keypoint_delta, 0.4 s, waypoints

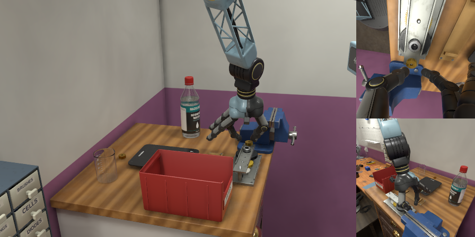R 213 565 1245, 5 96 27, -98 0 19, 29, tips 0 -28 175, 30 124 157, 0 24 178, -30 122 159. Camera 643, -2 36 93, 100 5 0

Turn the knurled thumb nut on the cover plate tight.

R498500486504501496495501498t500500500i500501499m500501500r500503497
